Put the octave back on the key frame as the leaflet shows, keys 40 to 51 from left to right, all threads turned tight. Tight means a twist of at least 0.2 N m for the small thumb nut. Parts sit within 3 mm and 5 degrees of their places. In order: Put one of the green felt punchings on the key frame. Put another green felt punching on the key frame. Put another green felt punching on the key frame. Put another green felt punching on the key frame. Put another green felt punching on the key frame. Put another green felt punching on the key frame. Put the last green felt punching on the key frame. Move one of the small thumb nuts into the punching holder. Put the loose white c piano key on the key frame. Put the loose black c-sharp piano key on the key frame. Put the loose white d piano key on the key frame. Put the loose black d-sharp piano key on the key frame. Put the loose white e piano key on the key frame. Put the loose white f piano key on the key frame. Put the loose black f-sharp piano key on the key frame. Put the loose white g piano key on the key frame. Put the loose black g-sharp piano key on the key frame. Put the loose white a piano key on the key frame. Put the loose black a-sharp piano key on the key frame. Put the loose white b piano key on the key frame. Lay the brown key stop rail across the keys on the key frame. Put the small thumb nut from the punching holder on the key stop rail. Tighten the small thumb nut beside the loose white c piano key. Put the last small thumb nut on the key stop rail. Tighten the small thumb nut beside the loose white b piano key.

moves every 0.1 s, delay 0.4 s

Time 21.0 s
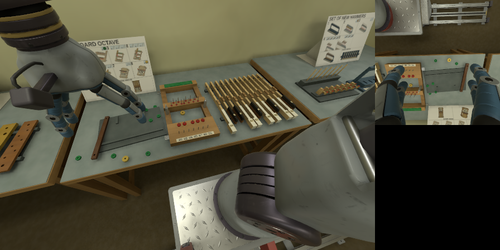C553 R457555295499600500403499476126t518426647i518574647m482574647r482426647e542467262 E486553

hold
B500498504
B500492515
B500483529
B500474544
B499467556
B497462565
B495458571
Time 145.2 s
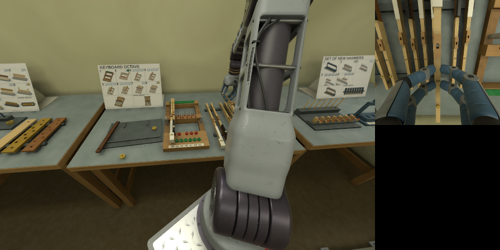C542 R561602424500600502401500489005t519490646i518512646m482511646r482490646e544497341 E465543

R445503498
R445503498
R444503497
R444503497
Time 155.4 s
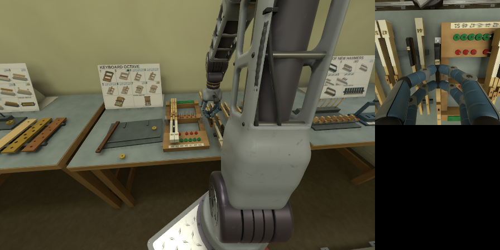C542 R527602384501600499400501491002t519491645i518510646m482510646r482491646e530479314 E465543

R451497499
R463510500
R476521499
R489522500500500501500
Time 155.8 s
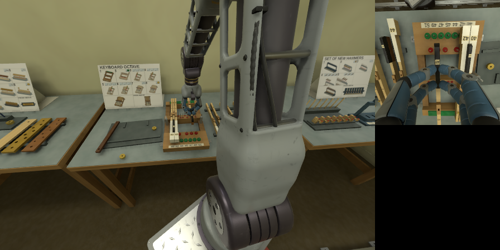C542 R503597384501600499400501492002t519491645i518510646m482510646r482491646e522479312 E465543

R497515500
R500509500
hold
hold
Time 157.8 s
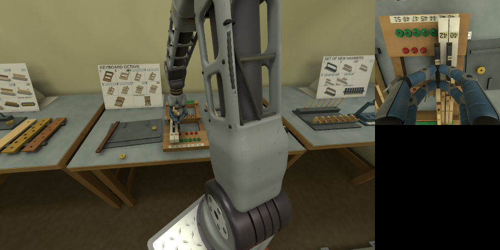C542 R489610384500600500400500492002t519491645i518510646m482510646r482491646e513483320 E465543

R500508500t500499500i500500501m500500501r500500501
R500504500i500501500m500501500r500499500
Rt500500499
Rt500500499i500500499m500501499r500500499
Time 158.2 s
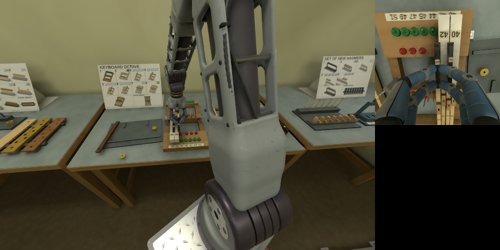C542 R489614384500600500400500492003t519491645i518510646m482510646r482491646e512485322 E465543

Rt500498499i500502499m500502499r500498499
Rt500497499i500503499m500504499r500497499
Rt500497500i500504499m500504500
Rt500499500i500502500
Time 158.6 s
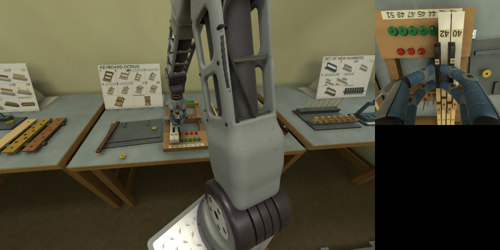C542 R489616384500600500400500492007t519489646i518512647m482512646r482489647e511485323 E465543

Rm500503501
Ri500501501
Rm500503501
R500499500
R500492500i500501501
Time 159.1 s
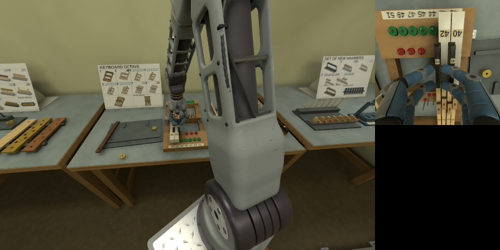C542 R489616384500600500400500492012t519486645i518514646m482514645r482486646e511485323 E465543

R501484501m500503501
R509479506m500500501r500499500
R519479512t500499501r500498501
R534487521t500498501i500501500
R545497528500499500500t500498501
R552503532
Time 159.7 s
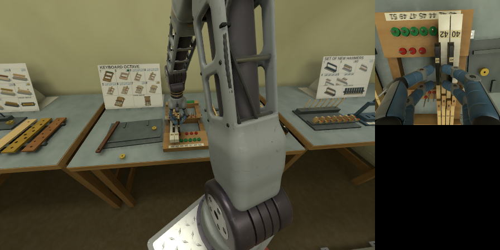C542 R489612384500600500400500492013t519486645i518516647m482517646r482486646e512484321 E465543

R554504533500499500500
R554505534
R553505533500499500500
R551506531
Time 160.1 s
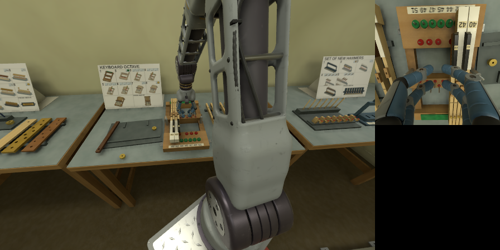C542 R502607392500600500400500491015t519485646i518516647m482516647r482484647e519484323 E465543

R547510528
R534519521
R520527513
R509525506501499499500
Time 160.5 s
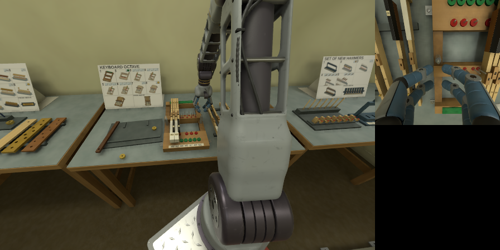C542 R525608407499600499401499490016t519484646i518517647m482516647r482484647e528489332 E465543

R503517502
R500508499
hold
hold
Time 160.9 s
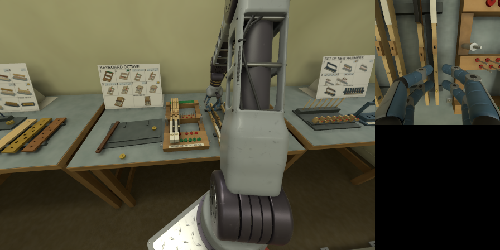C542 R540616416499600499401499489016t519484646i518517647m482516647r482484647e535496342 E465543

hold
hold
R499504500
R499509501
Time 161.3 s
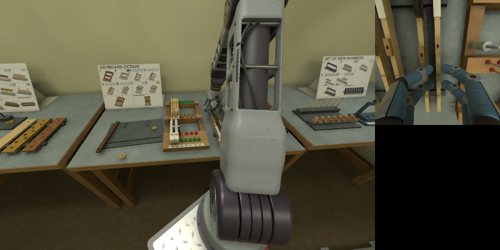C542 R541620416500600500401500489016t519484646i518517647m482516647r482484647e536498344 E465543

R500513501
R500513500t500501500i500498500m500498500r500502500
R500511499t500504500i500495500m500495500r500505500
R499509500i500495500m500495500
Rt500504501i500495500m500495500r500505500
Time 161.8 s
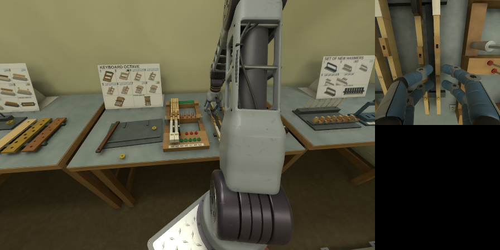C542 R541624416500600500401500489016t519484646i518517647m482516647r482484647e536500346 E465543

Rt500501499i500496498m500496498r500504498
Rt500510495i500483492m500483492r500517492
Rt500518490i500472484m500472484r500528484
Rt500519490m500472484r500529483
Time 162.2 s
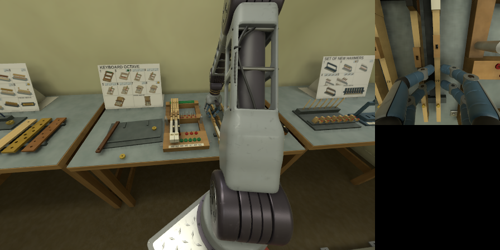C542 R540627416500600500401500489009t519487646i518513647m482513647r482487647e536501347 E465543

R500500500t500521488i500470481m500469481r500532480
Rt500522488i500469481m500468480r500533480
Rt500522487i500467479m500467479r500534479
R500499500t500523487m500466478r500535478
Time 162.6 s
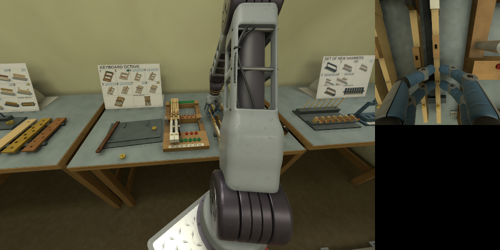C542 R540627416500600500401500489005t519489645i518510646m482510646r482489646e536501347 E465543

R500493500
R500485500i500466478
R500473500
R498464501
R491459501500501500500
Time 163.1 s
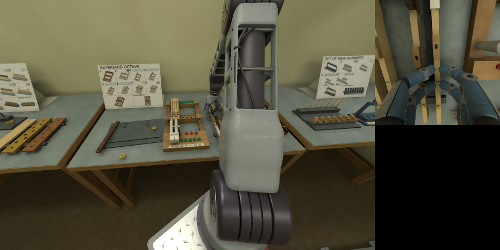C542 R540627416500600500401500489004t519490645i518510645m482510645r482490645e536501347 E465543

R482463502
R469472503
R458484504
R451494504499501500500
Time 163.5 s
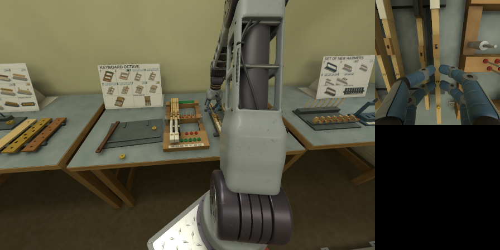C542 R540617416500600500401500489004t519490645i518510645m482510645r482490645e535497342 E465543

R449499504
R448503504499501500500
R448503504
R450503504
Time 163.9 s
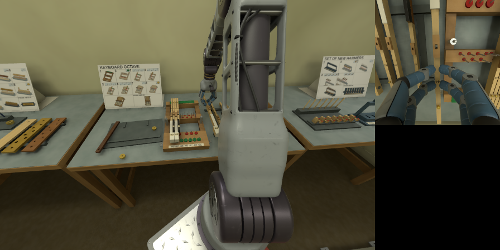C542 R525605418500600500401500490004t519490645i518510645m482510645r482490645e527493338 E465543

R455501503500501501500
R464504502
R474506502
R486508501
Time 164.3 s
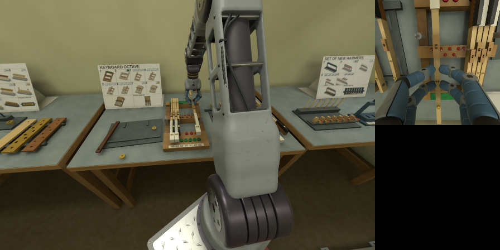C542 R506605419501600499400501491004t519490645i518510645m482510645r482490645e519495340 E465543

R495509501
R500506500
hold
hold
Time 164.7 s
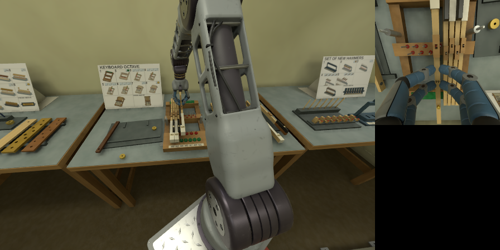C542 R490607420500600499400500492004t519490645i518510645m482510645r482490645e512498342 E465543

R500500500
hold
hold
R500503500
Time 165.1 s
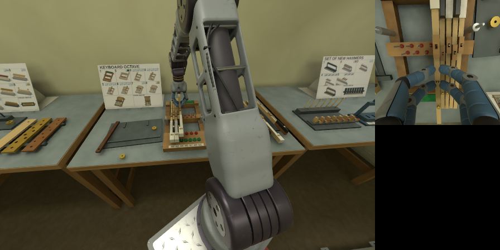C542 R489609420500600499400500492004t519490645i518510645m482510645r482490645e511499343 E465543

R500507499500500499500
R500508499
R500507500
hold
R500502500
hold
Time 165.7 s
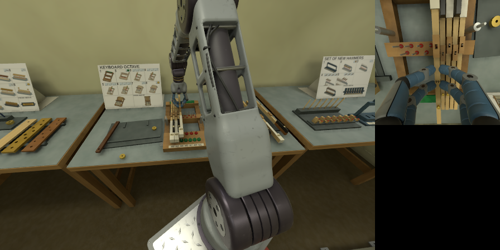C542 R489611420501600499400501492004t519490645i518510645m482510645r482490645e510500344 E465543

hold
R500501499501500500500
R500503499503500500500
R500504499504500500500
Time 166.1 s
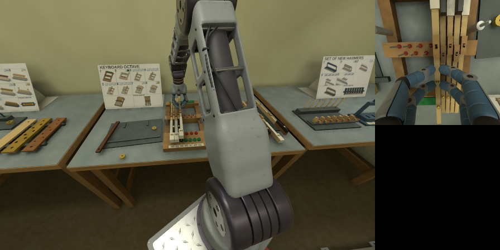C542 R489613420501600499400501492004t519490645i518510645m482510645r482490645e510501344 E465543

R500504499504500501500t500518491i500473486m500473485r500527485
R500504499504500501500t500506497i500490496m500490496r500510496
R500503499503500500500t500499500i500500501m500500501r500500501
Ri500501500m500501500r500499500
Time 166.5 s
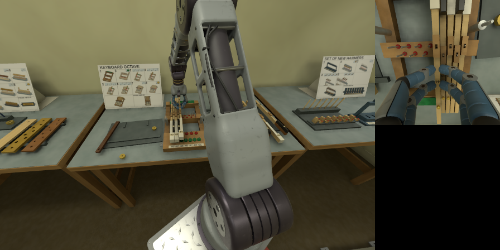C542 R489614420501600502400501492004t519490645i518510645m482510645r482490645e510500343 E465543

R500500500
Rt500500499i500500499m500500499r500500499
Rt500498499i500502499m500502499r500498499
Rt500497499i500503499m500503499
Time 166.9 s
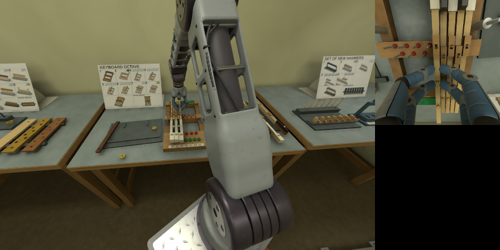C542 R489616420500600507400501492008t519488645i518511646m482512646r482488647e510499342 E465543

Rt500498500
Rt500499501i500503500m500503500r500497500
Rt500499502i500503501m500502501r500497501
Rt500498501m500502501
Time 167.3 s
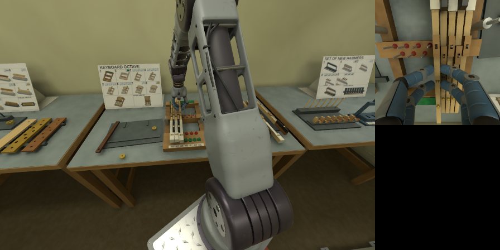C542 R489616420500600507400501492011t519486645i518513646m482513646r482486646e510499342 E465543

Rt500498501m500502501r500498501
R500499500
R501493500
R503486500t500501500i500499500m500499500r500501500
R512485501t500503499i500496499m500496499r500505499
R523490501t500501500i500500501m500499500r500501500
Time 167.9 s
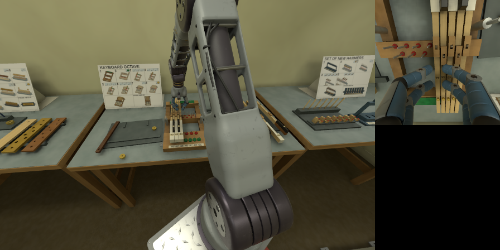C542 R489616420500600507400501492018t519483646i518517646m482517646r482483646e510499342 E465543

R540496501t500503499i500496499m500495499r500505499
R553501502499500500500t500499501i500501501m500501501r500498501
R561503502
R562503502499499500500
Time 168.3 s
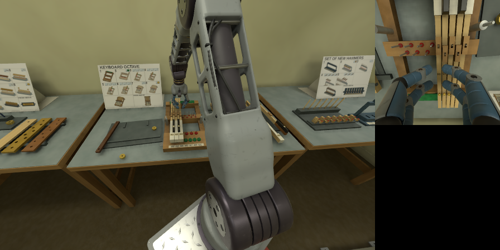C542 R491611420500600507400501492017t519483646i518516646m482517646r482484646e512497340 E465543

R562503502499499500500r500499500
R562504503i500501500
R563504503499500499500
R563504502
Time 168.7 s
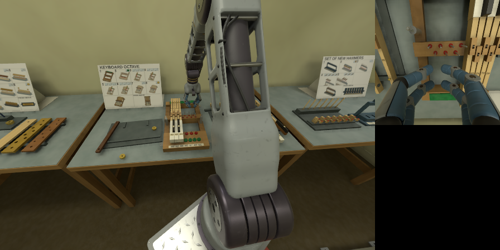C542 R512611421500600506400500492015t519484647i518515646m482515646r482485647e522495340 E465543

R562504502499500500500
R562504502498500500500
R563504503
R562504502499499499500
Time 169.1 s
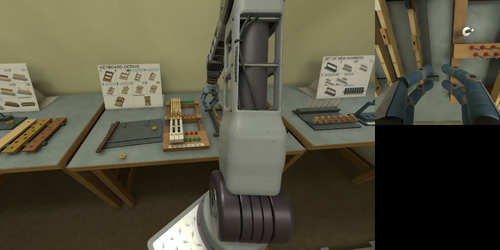C542 R542612422500600505400500491017t519483647i518516647m482516647r482484647e537497342 E465543

R562503502
R562504502
R563504503499500500500
R562504503
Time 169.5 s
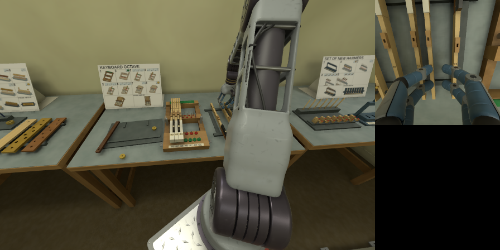C542 R565614423499600503400500491017t519483647i518516647m482516647r482484647e547500344 E465543

R559504502499500499500
R554504502499499499500
R543505502
R531506501
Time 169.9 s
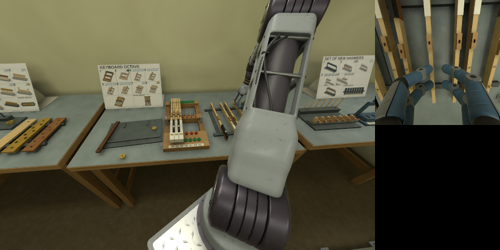C542 R592615424499600502401500490017t519483647i518517647m482516647r482484647e561507347 E465543

R517508500
R506510500
R501508500
hold
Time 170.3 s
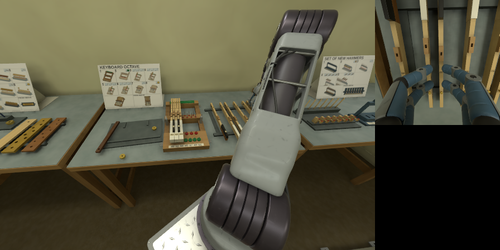C542 R614617424500600500401500489017t519483647i518517647m482516647r482484647e573517349 E465543

hold
hold
hold
R500504501
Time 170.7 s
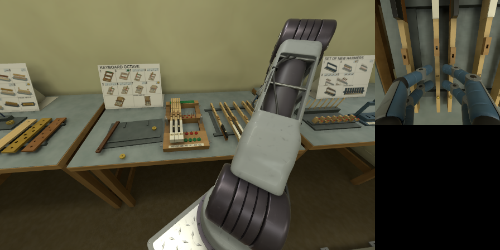C542 R619620424500600500401500489017t519483647i518517647m482516647r482484647e576520350 E465543

R500508502
R500512503
R500513502t500502500i500498500m500498500r500502500
R500513501t500506500i500495500m500495500r500505500
R500509500i500495500
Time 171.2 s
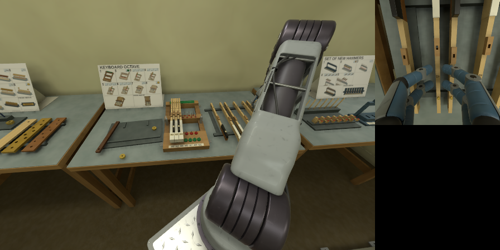C542 R619622425500600500401500489017t519483647i518517647m482516647r482484647e576520350 E465543

Ri500495500m500495500r500505500
Rt500507497i500490496m500490496r500509496
Rt500513493i500480490m500479490r500519491
R500501500t500516492i500478488m500477488r500522488
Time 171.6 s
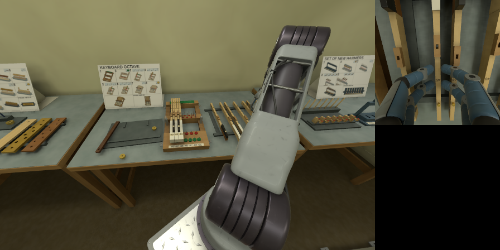C542 R619627425500600500401500489011t519487647i518514647m482514647r482486647e577523352 E465543

Rt500513494i500481491m500480490r500519491
Rt500514493i500480490m500479489r500520490
Ri500479490m500478489r500521490
Rt500515493i500479489r500521489
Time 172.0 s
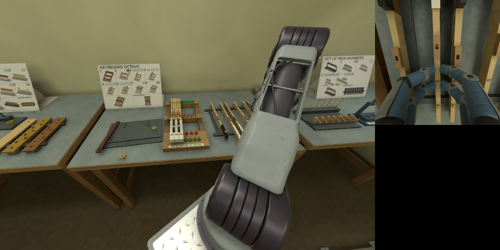C542 R619627425500600500401500489006t519490646i518511646m482511646r482489646e577524352 E465543

R500498500i500478489r500522489
R500491500
R499483500
R496475500
R491471500
R476478500
R460488499
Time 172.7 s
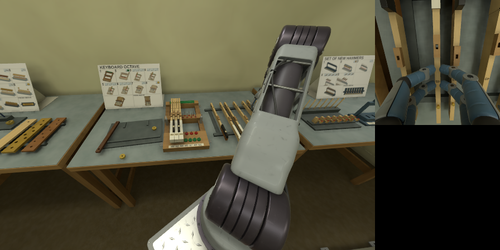C542 R619625425500600500401500489005t519490646i518511646m482511646r482490646e576523352 E465543

R449493499499500500500
R445493498
R443493498
R442493497
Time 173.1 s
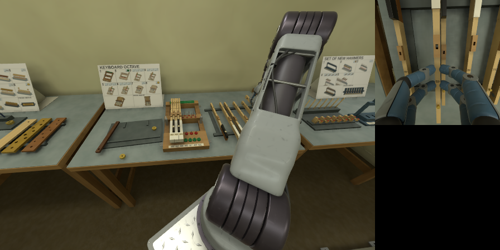C542 R612615425500600501401500489005t519490646i518511646m482511646r482490646e573516349 E465543

R442493498500501500500
R443494498
R444493498
R443494498
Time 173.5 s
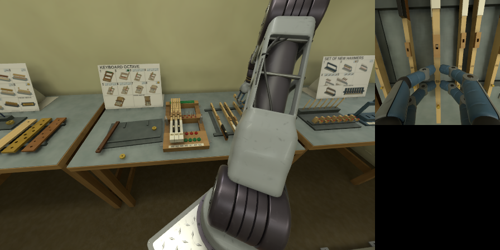C542 R588613424500600500401500489005t519490646i518511646m482511646r482490646e560507347 E465543

R443493498
R443493498
R443493498
R443494498
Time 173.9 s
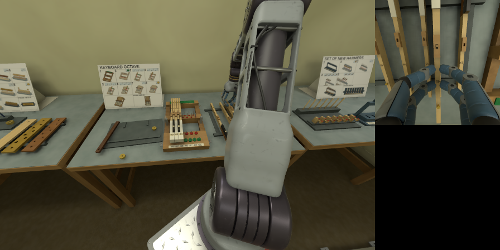C542 R564610423501600500401501490005t519490646i518511646m482511646r482490646e548501345 E465543

R443494498
R443494498500501501500
R443494498
R444493498
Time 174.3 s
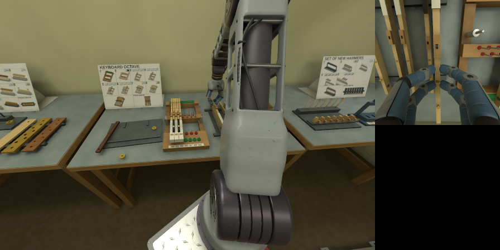C542 R539607423501600500401501490005t519490646i518511646m482511646r482490646e536497342 E465543

R445494498
R448496498
R459504499500500500500
R472512499
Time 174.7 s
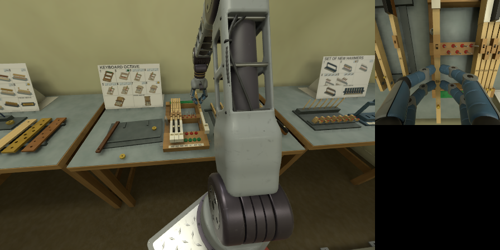C542 R515605422500600500400500491005t519490646i518511646m482511646r482490646e525496341 E465543

R486515499
R495513499
R500508500
hold
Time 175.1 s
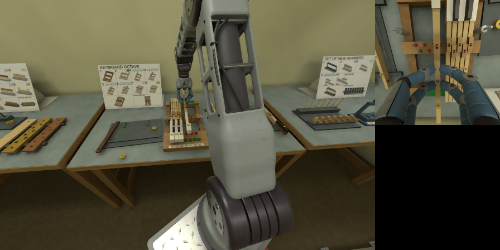C542 R495605421501600500400501491005t519490646i518511646m482511646r482490646e515497341 E465543

hold
hold
hold
R501504500
